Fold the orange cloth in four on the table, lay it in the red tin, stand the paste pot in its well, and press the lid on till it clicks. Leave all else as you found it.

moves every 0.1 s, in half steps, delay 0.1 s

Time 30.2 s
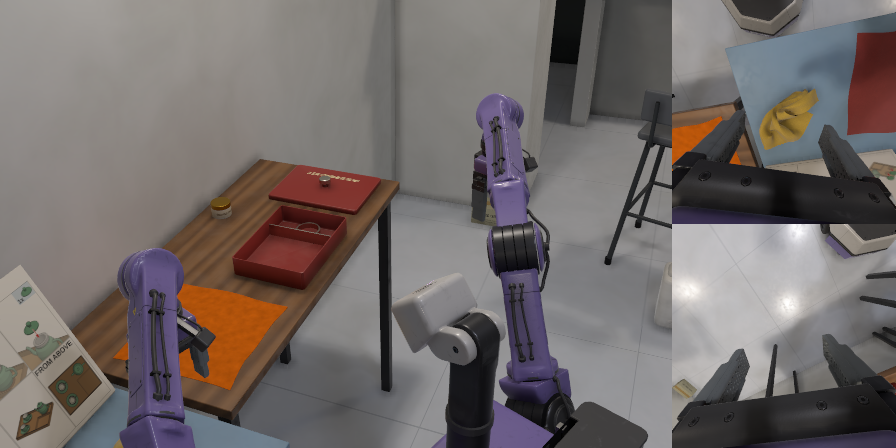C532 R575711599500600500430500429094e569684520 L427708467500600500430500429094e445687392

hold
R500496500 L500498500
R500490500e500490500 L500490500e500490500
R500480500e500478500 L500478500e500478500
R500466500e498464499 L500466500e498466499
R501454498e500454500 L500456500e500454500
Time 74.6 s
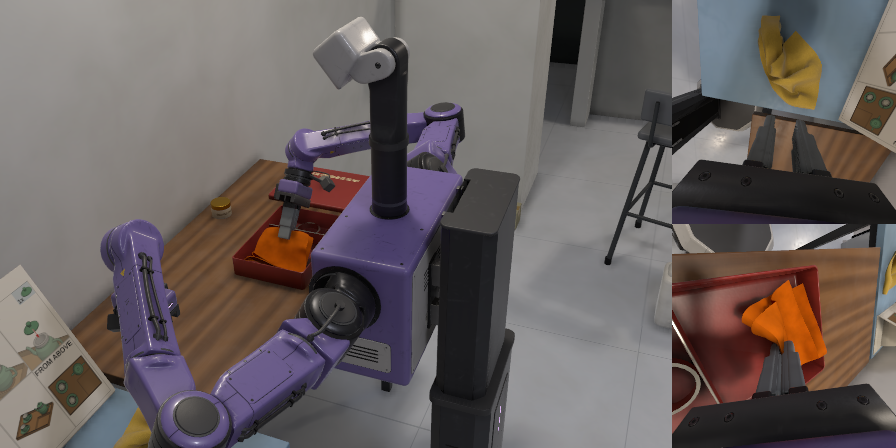C532 R459742625476580446468441426004e556688658 L414710490500600500408500538024e445678416

R521564548522500490520
R515544531
R508522514511500494500
hold
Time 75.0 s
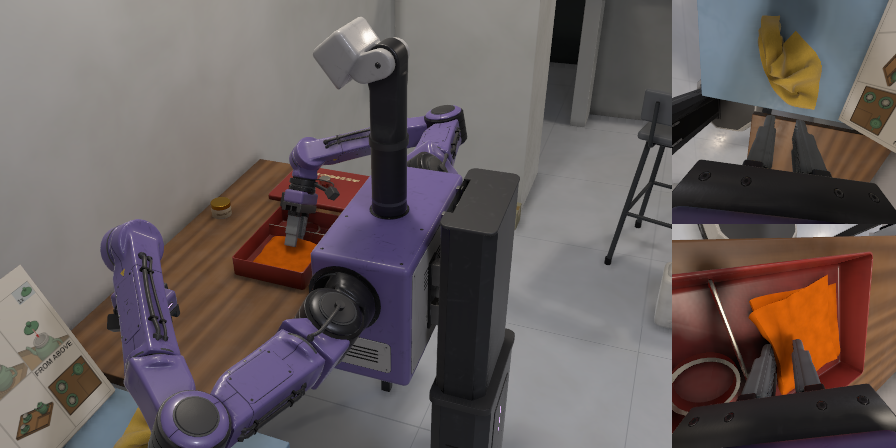C532 R462751631480586453465449421024e556688658 L414710491500600500408500538024e445678416

R500502500502500499500
R500500500
hold
hold
R503474510511500496500
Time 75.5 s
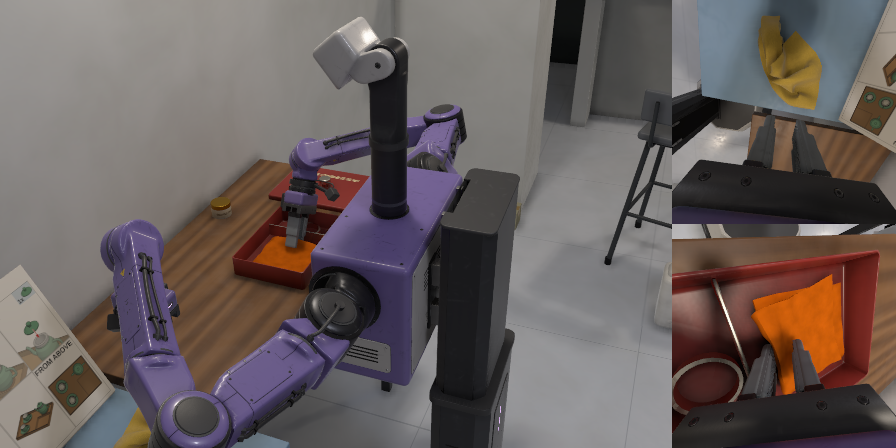C532 R462751631480587454465450421024e556688658 L414710491500600500408500538024e445678416

R508450519522500490500
R508430527530500488500
R506426531534500486506
R487436539533498489500
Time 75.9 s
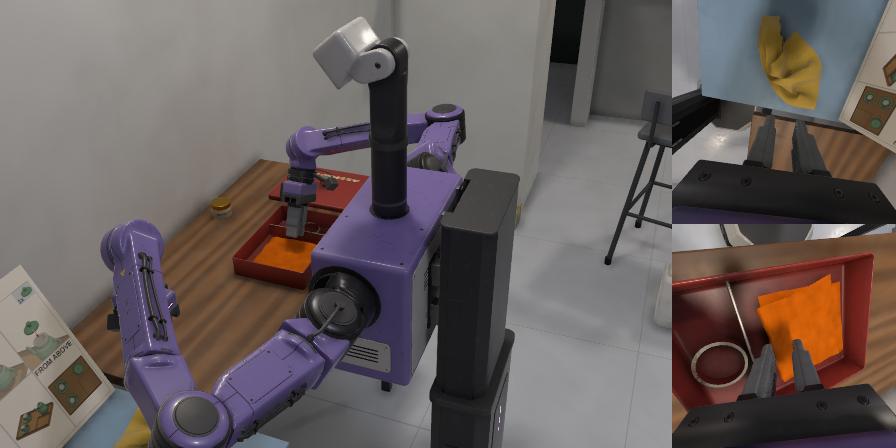C532 R464742635485593467463464415024e556686659 L414710490500600500408500538024e445678416

R464450551530496493517
R435472565527494499500e434426509
R413488575523492504510
R401498581520490507500
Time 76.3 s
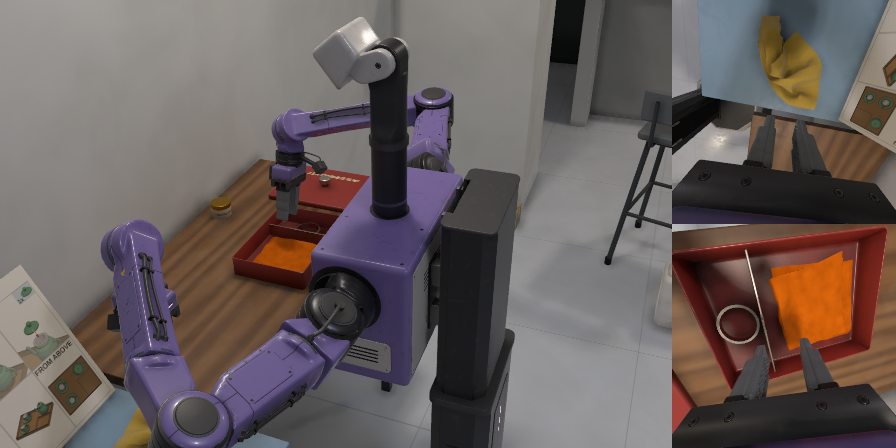C532 R455735645488598482465479409051e545675660 L414711490500600500408500538024e445679416

R396502584520490507511
R394502585521490509500
R393502584521490509510
R394502585521490509500e403486485
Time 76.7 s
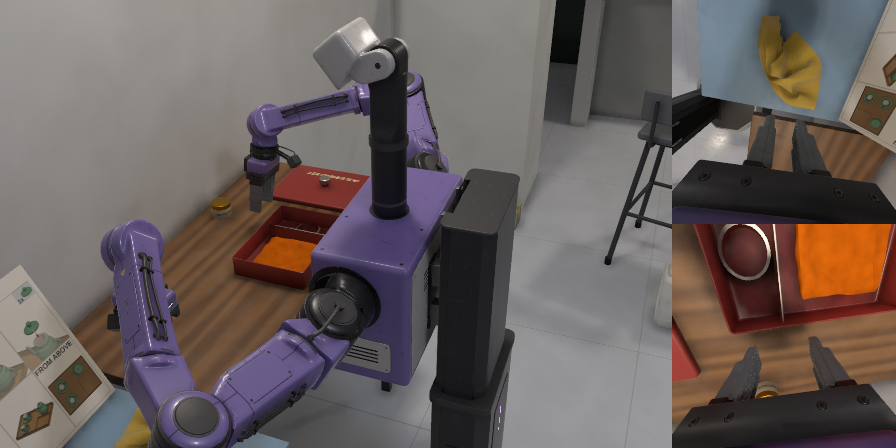C532 R438736659485599492471488405072e528666658 L414710490500600500408500538024e445679416

R392502586521490509508e401500481
R394510585519492510500
R399518582516492509500
R416530571
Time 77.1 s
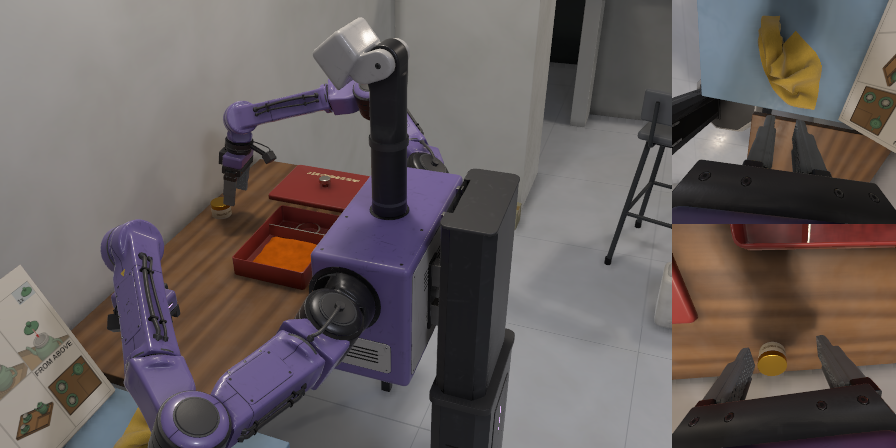C532 R420737673481598501476497403080e511666655 L414710490500600500408500538024e445679416

R438534557
R465528535504500503500
hold
hold
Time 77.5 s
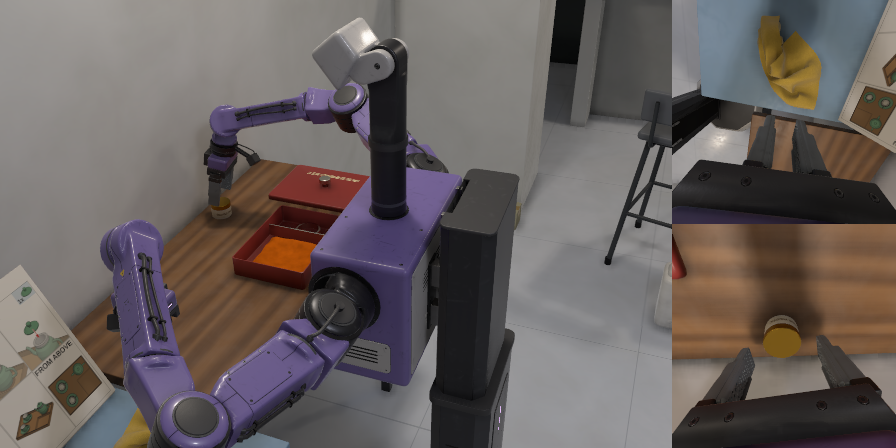C532 R412741680480598504478499403080e501671652 L414711491500600500408500538024e445679416

hold
hold
R498502501
hold
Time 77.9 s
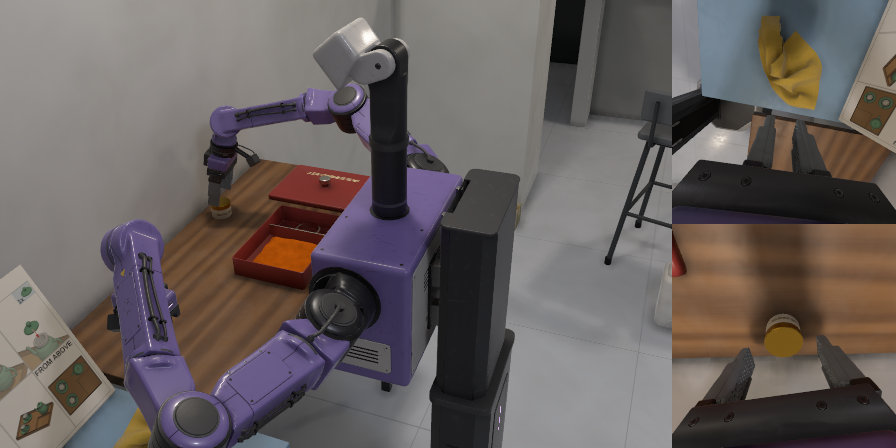C532 R412741681480598504477500403080e501671652 L414710490500600500408500538024e445679416

hold
hold
R502516499
R502534499
R502548499
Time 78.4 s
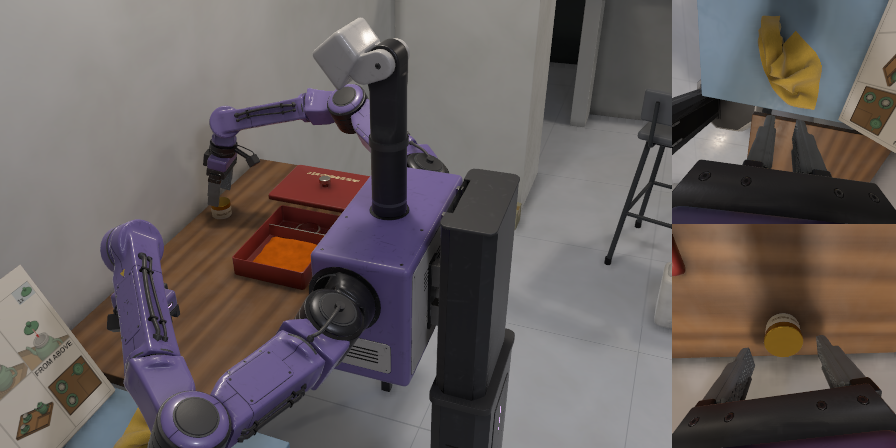C532 R412743681480598504477500403080e500672652 L414710490500600500408500538024e445679416

R500546500
R500530500
hold
hold
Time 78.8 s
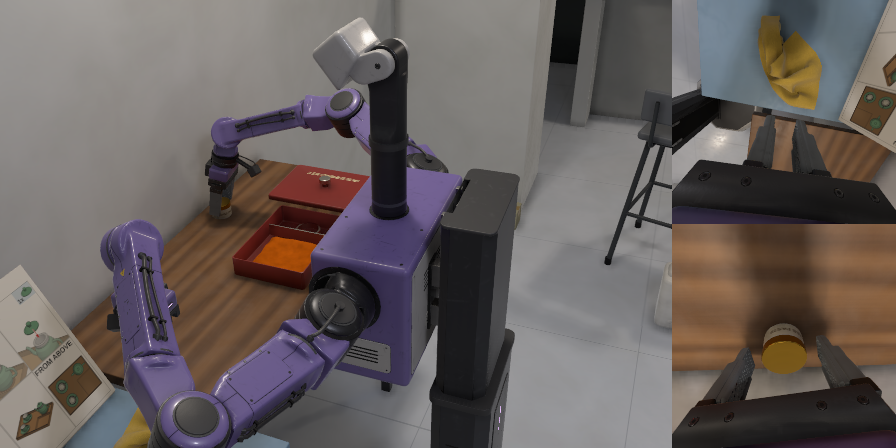C532 R412750681480598504477499403080e499674652 L414711491500600500408500538024e445679416

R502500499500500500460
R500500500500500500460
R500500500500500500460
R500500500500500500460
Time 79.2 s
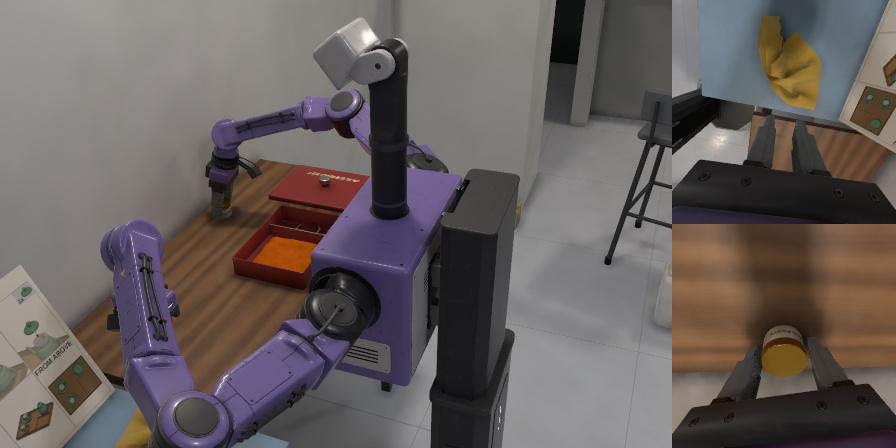C532 R412750681480598504477500403051e499674652 L414710490500600500408500538024e445679416

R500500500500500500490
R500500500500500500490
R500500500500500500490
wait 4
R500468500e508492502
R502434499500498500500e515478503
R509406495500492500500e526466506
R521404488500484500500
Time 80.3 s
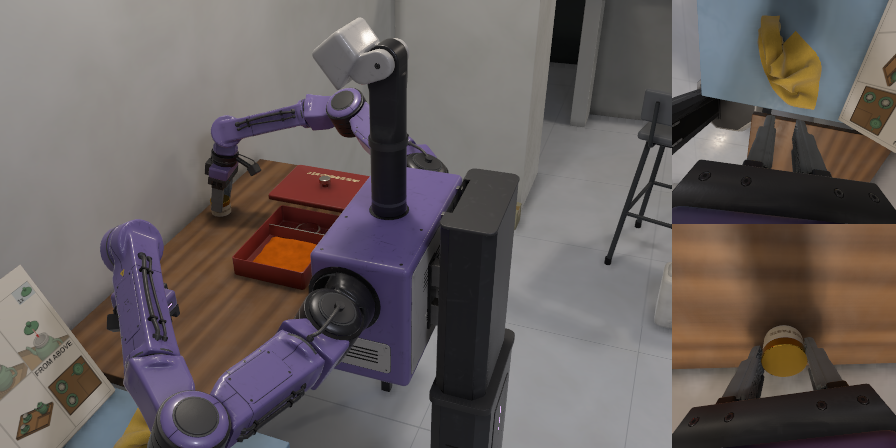C532 R412744681480598504478500402052e502671652 L414710491500600500408500538024e445678416

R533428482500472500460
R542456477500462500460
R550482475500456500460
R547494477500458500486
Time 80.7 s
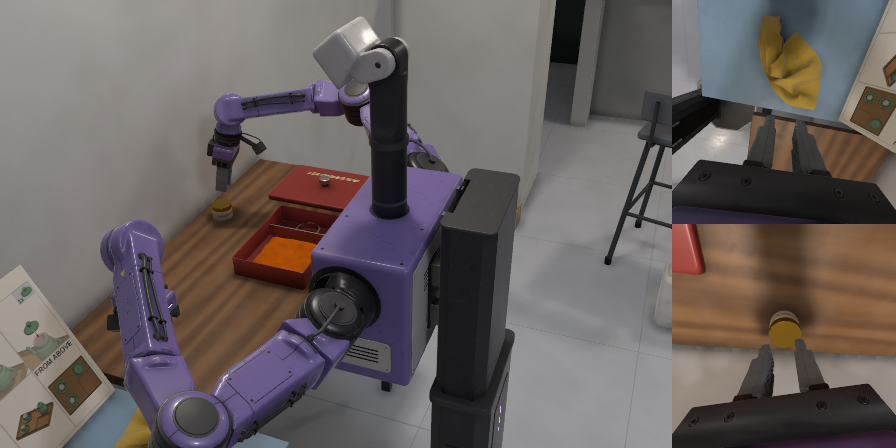C532 R417732678479598501494500400013e510667655 L414711490500600500408500538024e445678416

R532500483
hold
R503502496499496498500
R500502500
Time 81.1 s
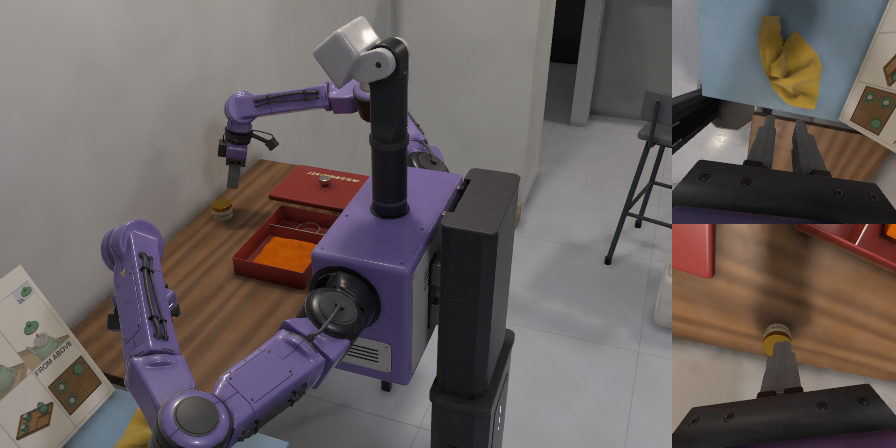C532 R422732675478598498509500400000e515667657 L414710490500600500408500538024e445678416

hold
R500500500500500500540
R498514501500502500540
R494536501500506500540
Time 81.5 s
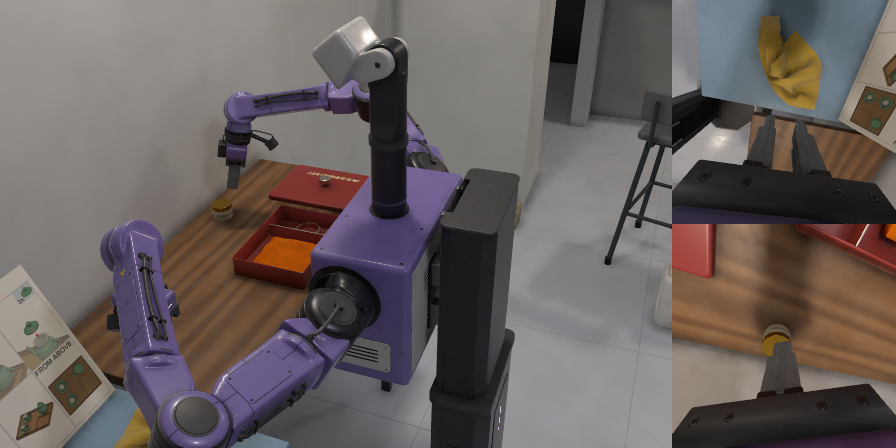C532 R422732675479598498510500400015e514667656 L414710490500600500408500538024e445678416

R485546506500516500540
R474538510500526500540
R465520515500534500500
R460510515500538500500
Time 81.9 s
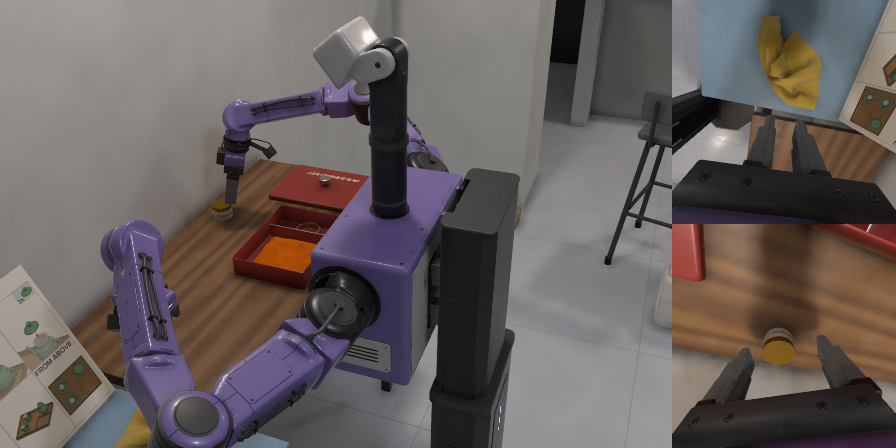C532 R419738676479598500500500400080e509669655 L414710491500600500408500538024e445678416

R464510513500534500500
R471516509501528502500
R481516506501520502500
hold
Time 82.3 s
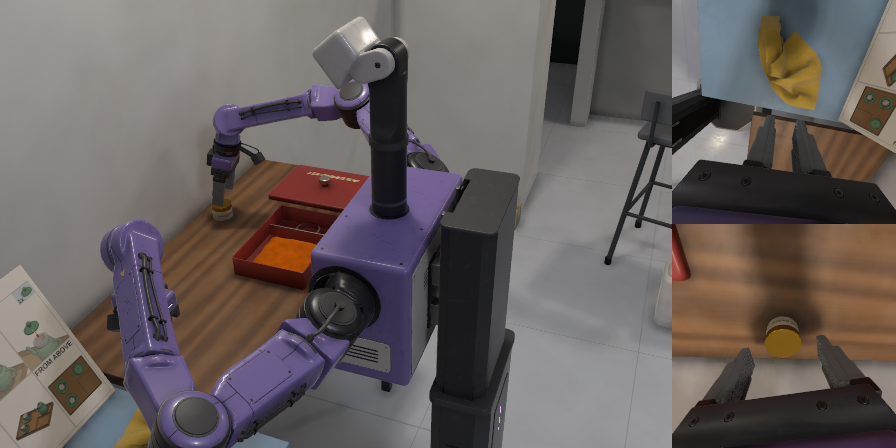C532 R413741678480598504481500402080e503669652 L414711490500600500408500538024e445678416

hold
hold
R500504500
R500518500
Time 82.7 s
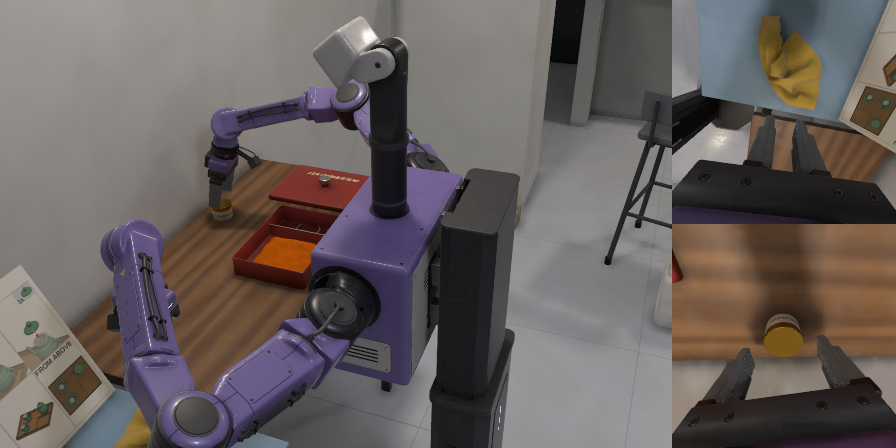C532 R413741678479598505477500403080e502669652 L414710490500600500408500538024e445678416

R500536500
R500544500
R500544500e495524503
R500528500
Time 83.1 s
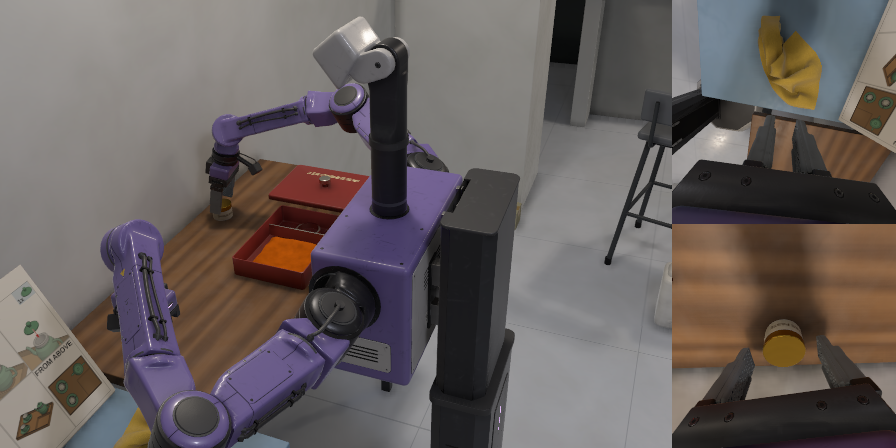C532 R413748679479598505477500403080e501672652 L414711491500600500408500538024e445678416

hold
R500504500500500500500
R500502500500500500460
R500500500500500500460
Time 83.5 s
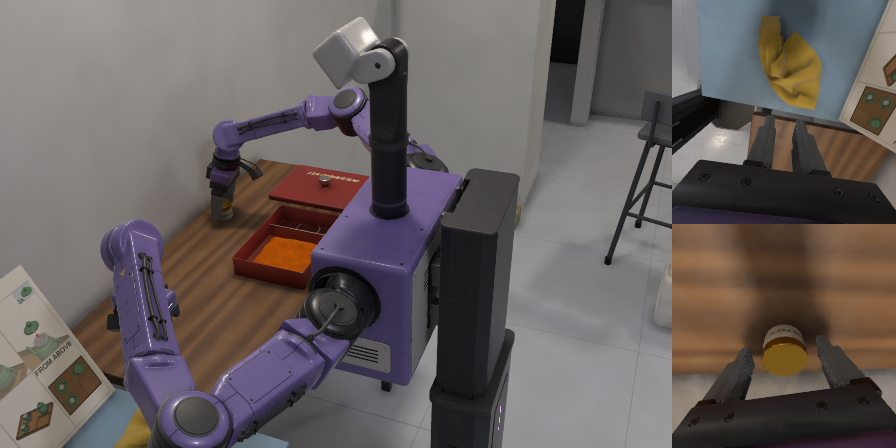C532 R413750679479598505478500403078e501673652 L414710490500600500408500538024e445678416

R500500500500500500460
R500498500500500500460
R500498500500500500490
R500498500500500500490
R500500500500500500490
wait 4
R502466499
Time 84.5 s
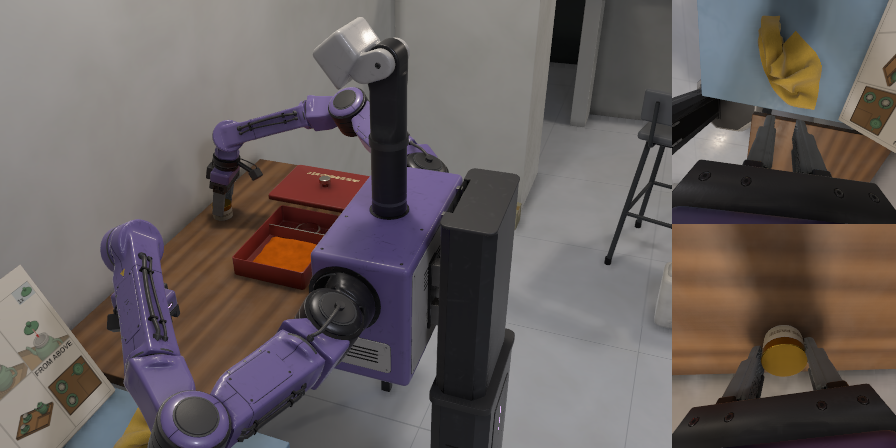C532 R413750679479598505478500403051e501673652 L414710490500600500408500538024e445678416

R502434499500498500500
R509408495500492500500
R519406489500484500500
R534428484500472500500
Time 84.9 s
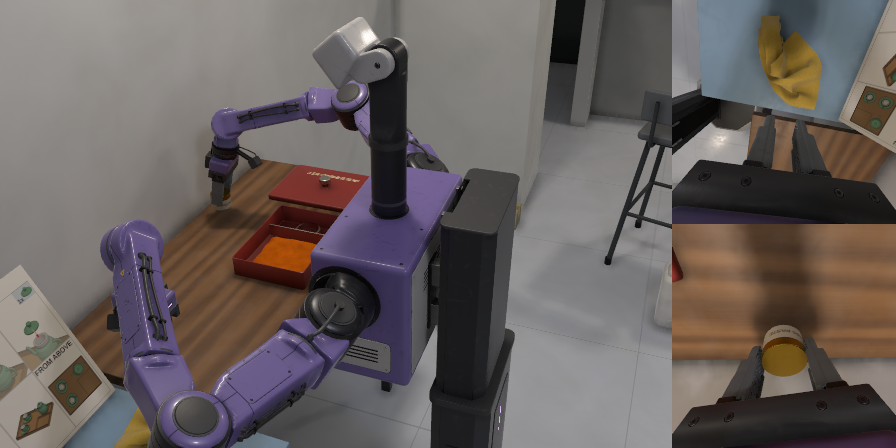C532 R414738678479598504481500402051e504668653 L414711490500600500408500538024e445678416

R543454479499462498500
R551480477499456498500e558502523
R552494474499454498500
R554500473500452500500
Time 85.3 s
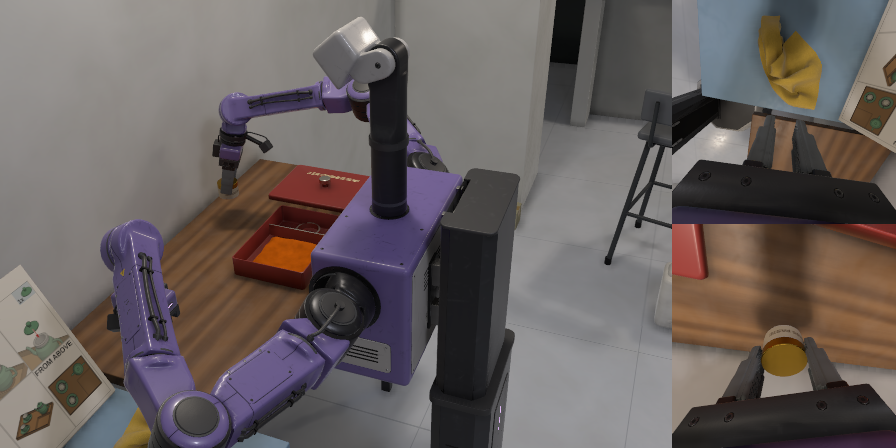C532 R421732674479598499504500400051e514666656 L414710491500600500408500538024e445678416

R554504473500452500500
R554504473500452500500
R554504473499452498500
R554504473499454498500
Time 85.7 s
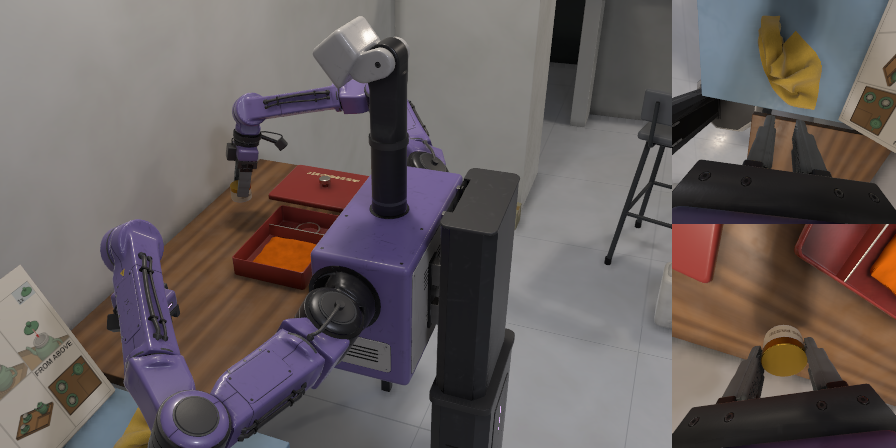C532 R430732670480598494532500405051e523668659 L414710490500600500408500538024e445678416

R555504475499454498500
R555504475500454500500
R555504475500452500500
R554502473500452500500
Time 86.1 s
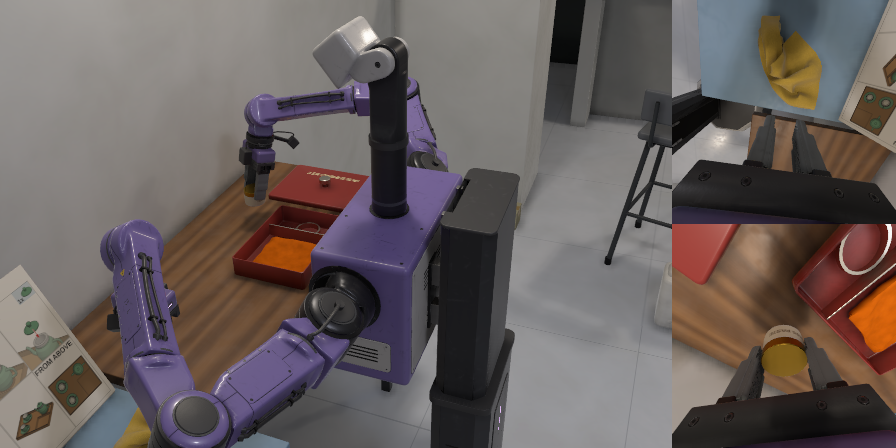C532 R439733665482598489556501417051e532671660 L414710490500600500408500538024e445678416

R554502473499452498500
R554504473499454498500
R555504475499454498500
R556504474499454498500
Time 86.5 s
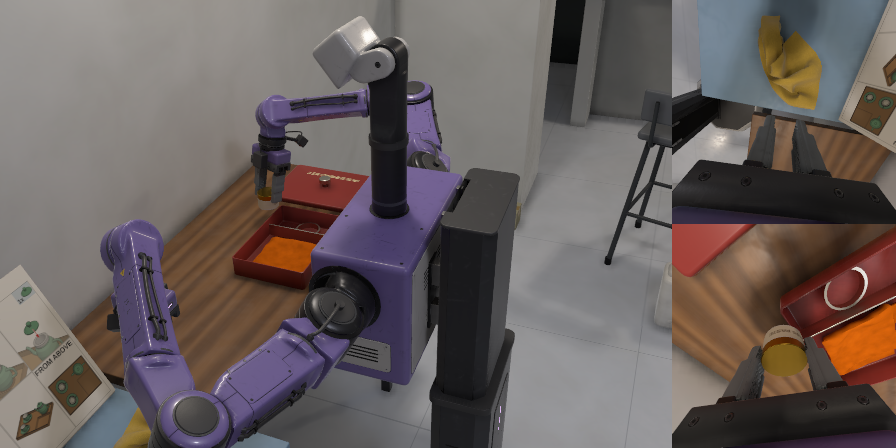C532 R448734661486598484576500435051e539674661 L414711490500600500408500538024e445678416

R555504475499454498500
R548502479500458500500
R539502483500466500500
R524500489
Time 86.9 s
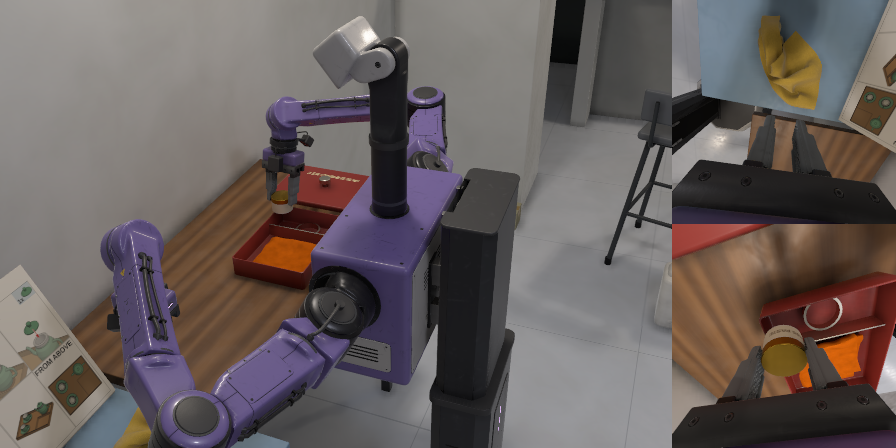C532 R457734657490598481590501456051e546678660 L414710491500600500408500538024e445678416

R512500493499490498500
R504500498
hold
hold
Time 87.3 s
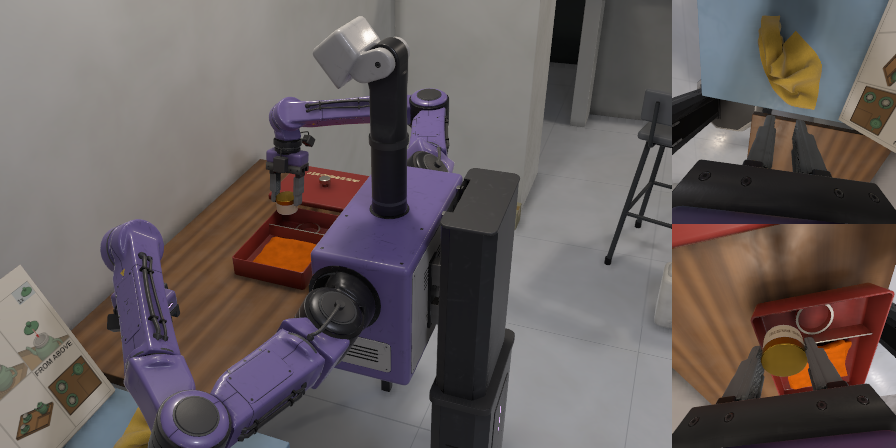C532 R458734656492598481592500460051e546678660 L414711491500600500408500538024e445678416

hold
R524506489
R547512481
R564518472
R565520473
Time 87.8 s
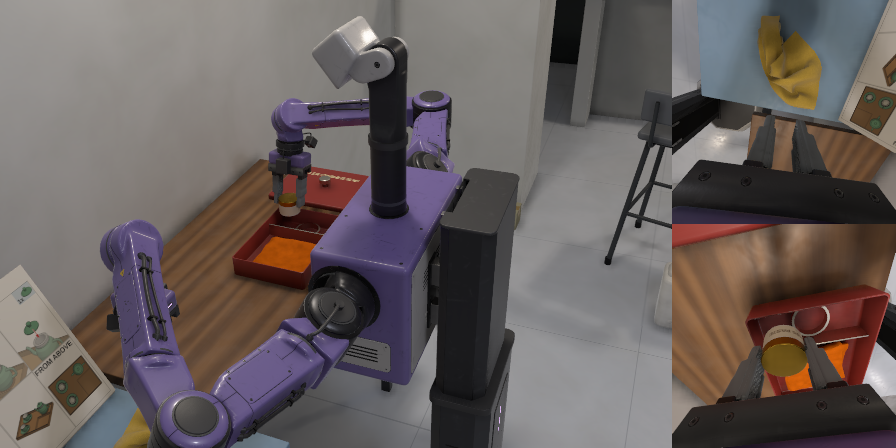C532 R462736655492598481592500460051e552683659 L414711490500600500408500538024e445678416

R550528479
R532534487
R512538493
R505538497
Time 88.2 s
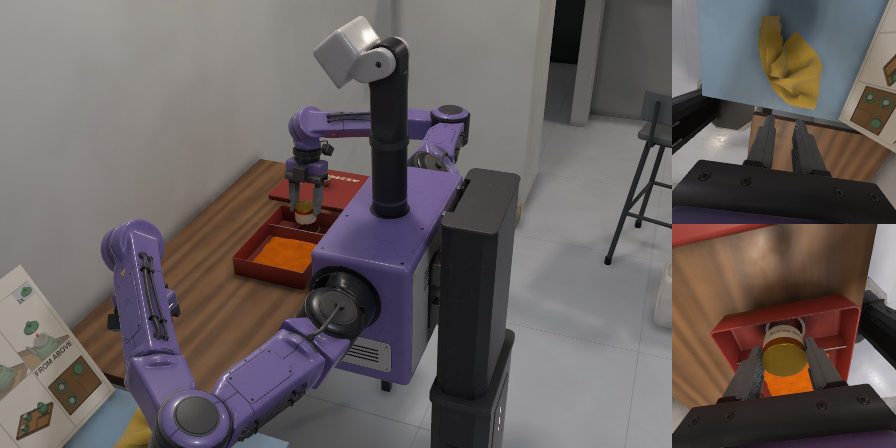C532 R470740651492598481592500460051e559689657 L414710490500600500408500538024e445678416

R502534499
R500530500
R500526500
R500524500
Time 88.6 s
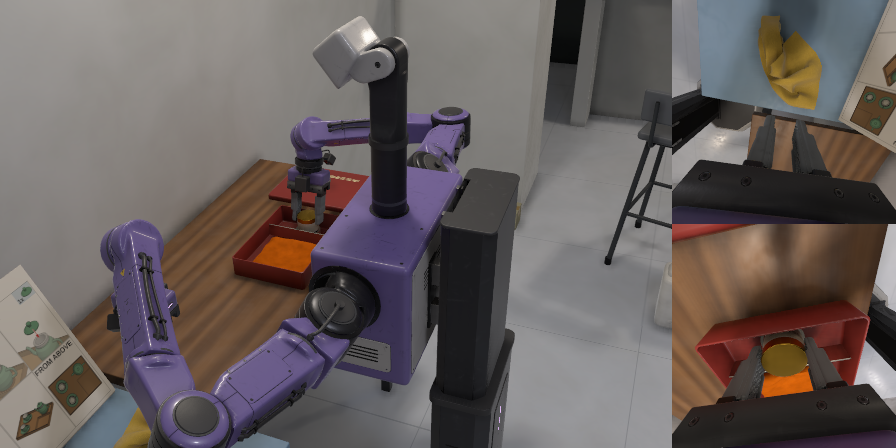C532 R471746651492598480592500460051e559689657 L414710490500600500408500538024e445678416

R500518500
hold
hold
hold
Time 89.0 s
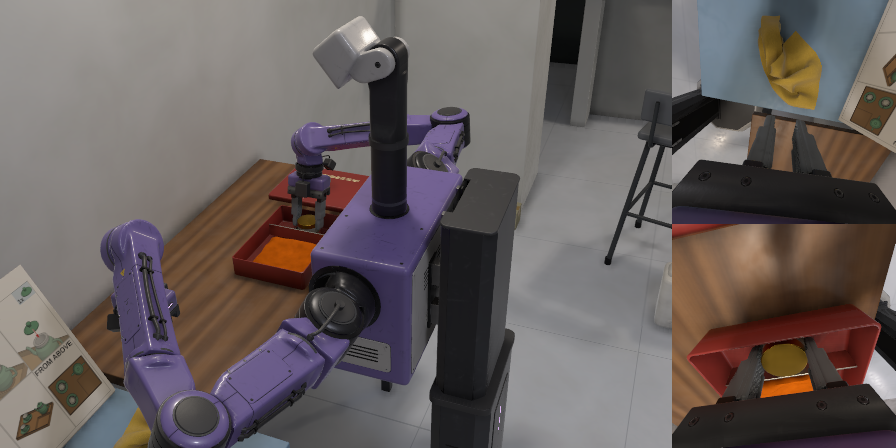C532 R471749651492598481592500460051e559689657 L414710490500600500408500538024e445678416

hold
R500502500500500500517
hold
hold
hold
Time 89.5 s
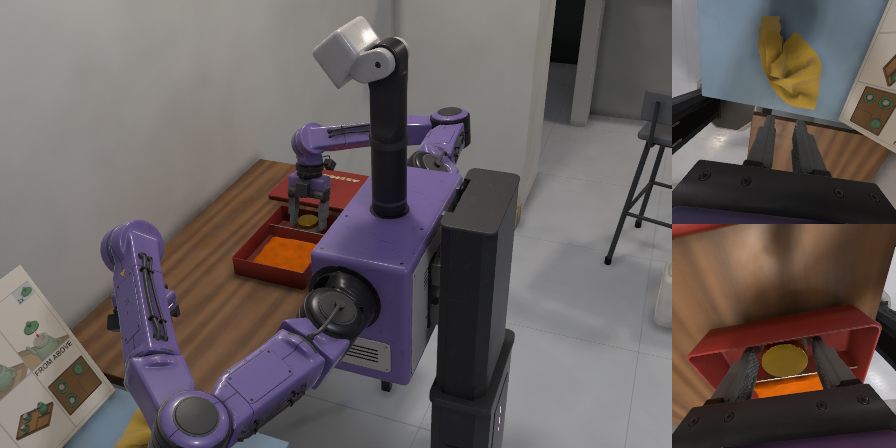C532 R471749651492598481592500460068e559689657 L414711491500600500408500538024e445678416

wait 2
R501466502
R500436504500504500500
R503420519502516499500
R508430535502528495497
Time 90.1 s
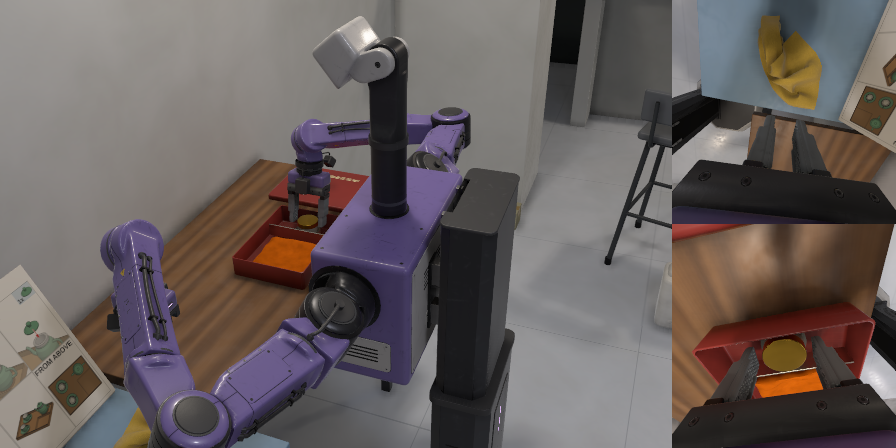C532 R471743652491598481591500459068e559689657 L414710491500600500408500538024e445678416

R509454550503538494500
R509474559502542492500
R508492561503546494500
R510498560503546494500
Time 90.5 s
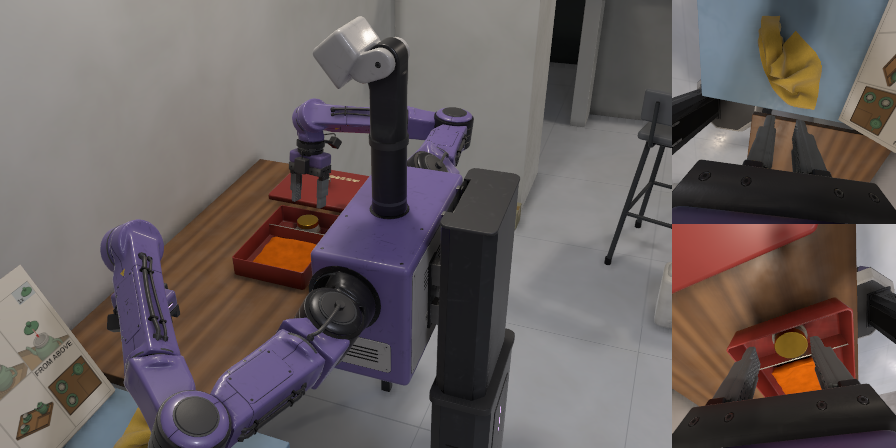C532 R472735660491598484580498441065e560689657 L414710491500600500408500538024e445678416

R510502560503546494500
R510502560503546494497
R510502560503546494500
R510502560503546494500
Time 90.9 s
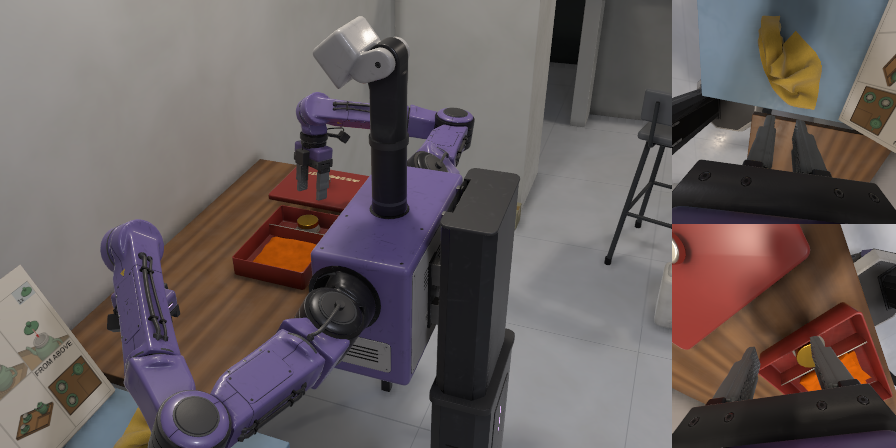C532 R474735670491599488561496421062e560689657 L414710490500600500408500538024e445678416

R510502560503546494500
R510502560502546495500
R510502560503546494500
R510502560503546494500
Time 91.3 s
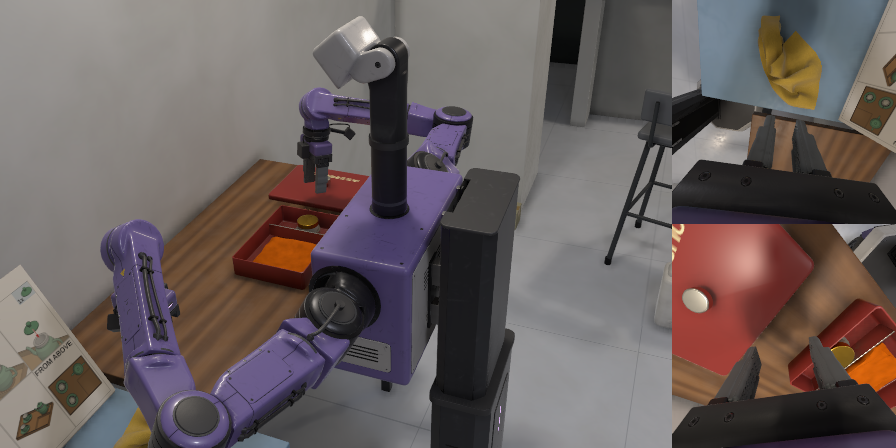C532 R475736680491599492538495407062e559688657 L414710490500600500408500538024e445678416

R512502560503546494497
R512502560503546494500
R512502560503546494500
R512502560503546494500
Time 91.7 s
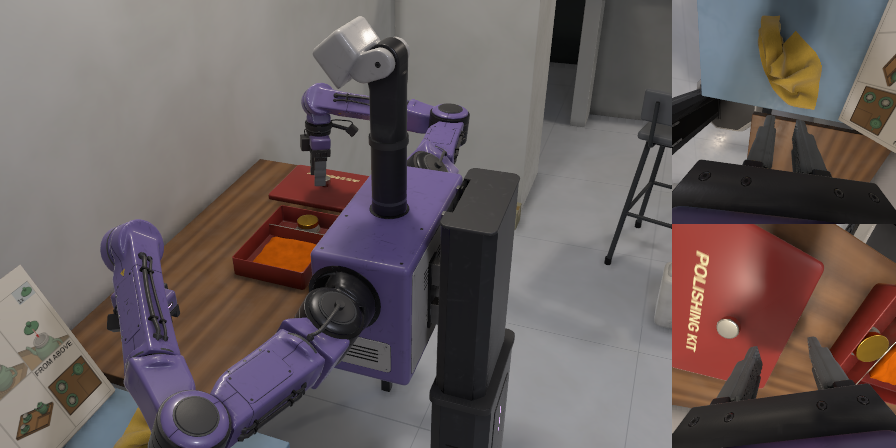C532 R477736690494600495511496401059e557686658 L414710490500600500408500538024e445678416

R512504560503546494500
R511508558503546494500
R509514559503546494500
R509520554503546494500
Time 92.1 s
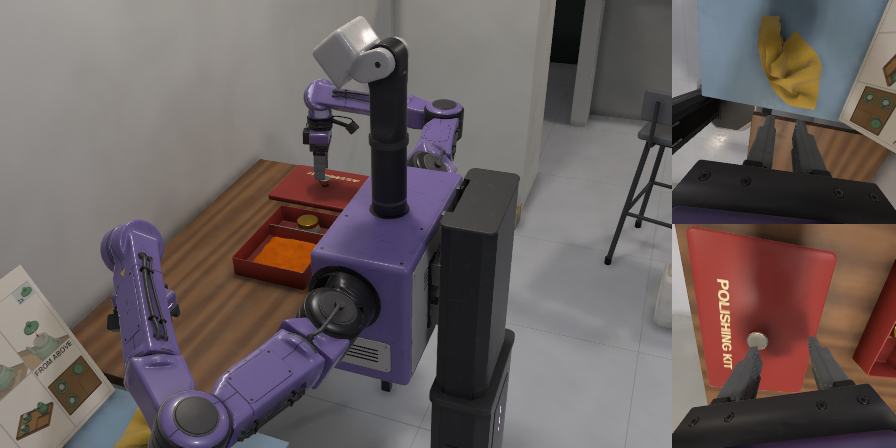C532 R479737700497600498484497401059e553684659 L414710490500600500408500538024e445678416

R508522548503540494500
R507524537503532496500
R504516523502520499500
R502508512502510499500
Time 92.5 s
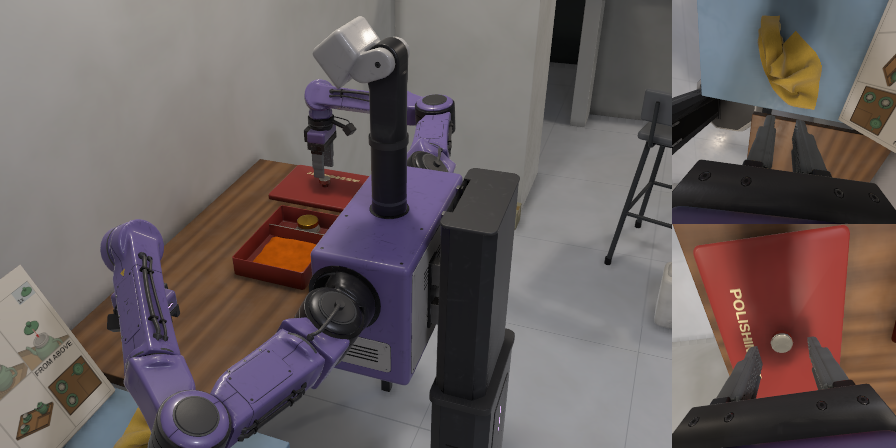C532 R481741708500600500462499407059e549682660 L414710491500600500408500538024e445678416

hold
hold
hold
R501522493
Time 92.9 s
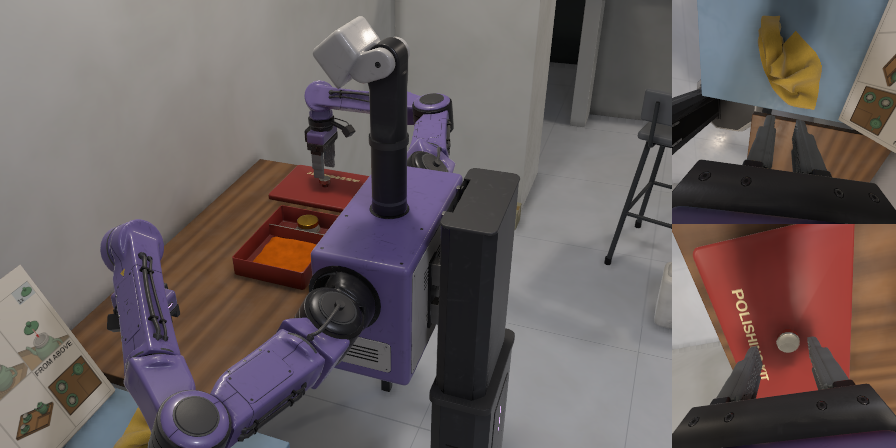C532 R481741709500600500460500408059e549681660 L414710490500600500408500538024e445678416

R500544488
R502560487
R501556493
R502538499
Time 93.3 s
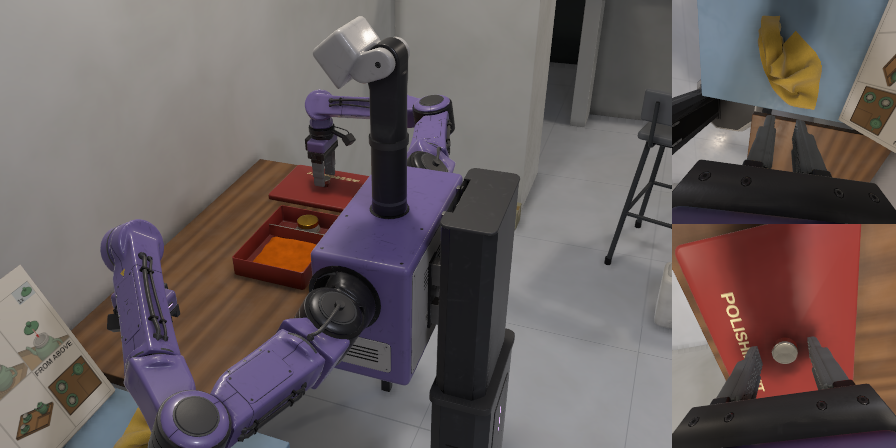C532 R481750707500600500460500408059e549683660 L414710491500600500408500538024e445678416

R500518500
hold
R500502500500502500460
R500502500500502500460
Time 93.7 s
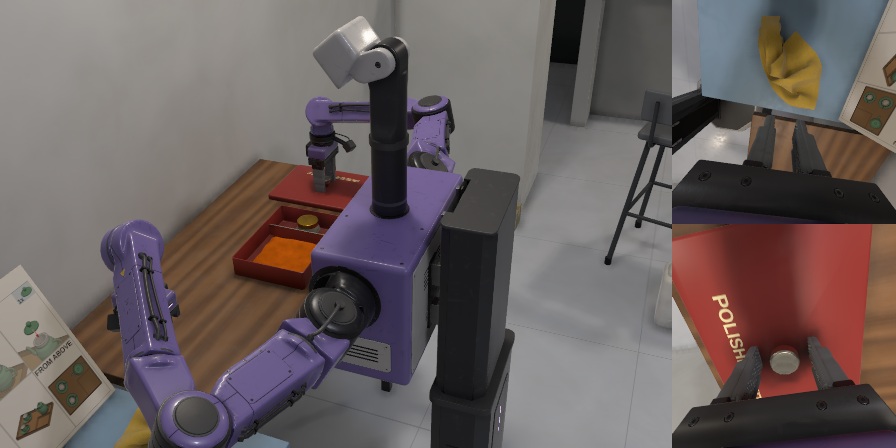C532 R481752707500600500460500408057e549683660 L414710490500600500408500538024e445678416

R500502500500500500460
R500502500500500500469
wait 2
R500468500500490500500
R500434500500482500500
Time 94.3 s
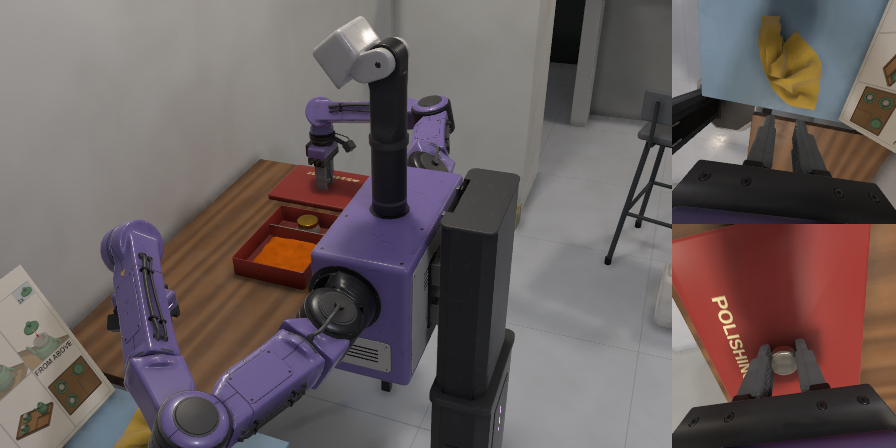C532 R481751708500600500460500408030e549683660 L414711490500600500408500538024e445678416

R498400496500472500500
R498392488500466500500
R491414466500460500500
R485446444500456500500
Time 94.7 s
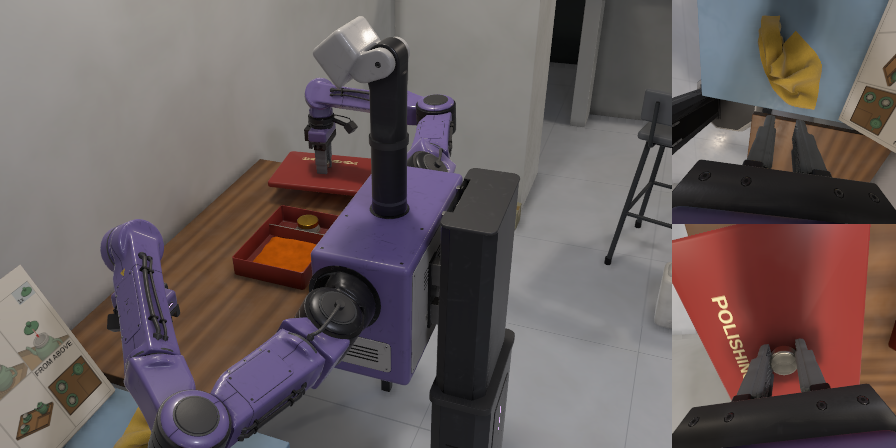C532 R480735706499600500478500403030e551682660 L414710490500600500408500538024e445678416

R480476422499454498500
R479492411499450498500
R475500404499450498500
R477502403498450501500
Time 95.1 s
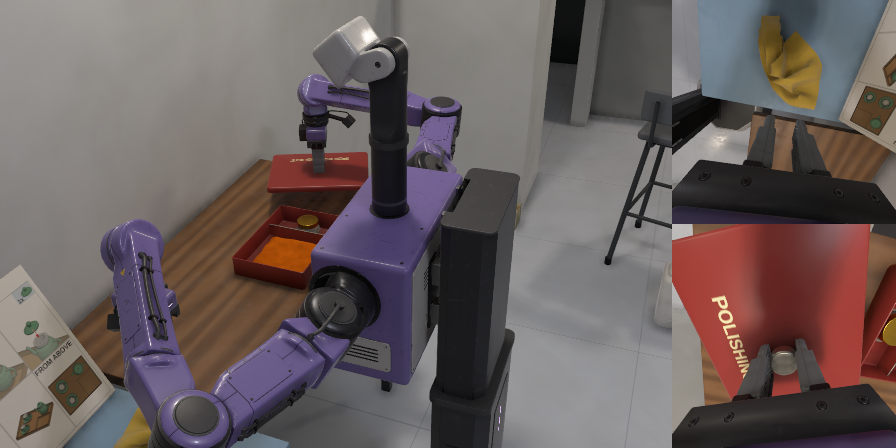C532 R477732692500600501505501400030e554684659 L414710491500600500408500538024e445678416

R474502402498450501500
R477502403498450501500
R477504403500450500500
R477504403500450500500
